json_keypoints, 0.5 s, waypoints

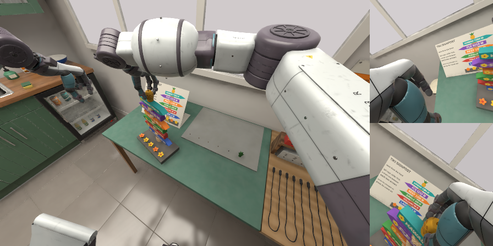R 615 313 417, 0 1 -100, 97 -25 -1, 33, tips 20 32 153, 34 83 154, 9 88 154. L 511 568 438, 0 0 -100, -98 -18 0, 26, tips 22 -26 153, 22 -90 155, 9 -55 93. Base. Head 12 46. Camera 133 18 751, 68 15 -71, 22 -98 0
{"right": {"points": [615.5, 312.0, 536.7, 589.5, 319.9, 416.8, 640.7, 306.7, 416.5], "thumb": [20.1, 32.2, 152.6], "index": [33.7, 83.0, 154.4], "middle": [8.6, 87.8, 154.4]}, "left": {"points": [511.3, 568.6, 557.7, 488.4, 564.3, 437.8, 533.6, 572.5, 437.7], "thumb": [21.5, -26.2, 152.9], "index": [22.2, -90.4, 154.9], "middle": [8.6, -54.5, 92.6]}, "base": [0.0, 0.0, 0.000], "head": [0.218, 0.795]}

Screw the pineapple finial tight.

{"right": {"points": [614.1, 312.1, 537.8, 596.8, 320.1, 417.8, 631.7, 305.0, 417.8], "thumb": [23.9, 48.7, 148.7], "index": [32.7, 74.0, 152.4], "middle": [8.2, 77.7, 151.5]}, "left": {"points": [510.5, 568.6, 558.1, 487.8, 564.2, 438.1, 532.7, 572.4, 438.0], "thumb": [22.0, -26.1, 153.0], "index": [22.3, -90.5, 154.5], "middle": [8.6, -54.7, 92.7]}, "base": [-0.1, 0.0, 0.000], "head": [0.217, 0.795]}
